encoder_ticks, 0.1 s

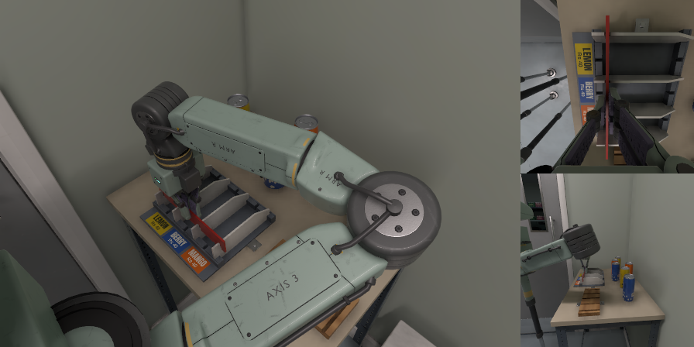R joints 21 107 -77 129 -69 89 15, 466 257 71, 0 0 -100, 100 8 0, 3. Torso joints 576. Base. Camera 290 -186 645, 44 53 -72, 76 -65 -1
2292,3268,1177,3520,1268,3064,2220,3,576,0,0,2048

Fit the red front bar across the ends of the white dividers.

2291,3264,1169,3524,1260,3059,2222,0,576,0,0,2048
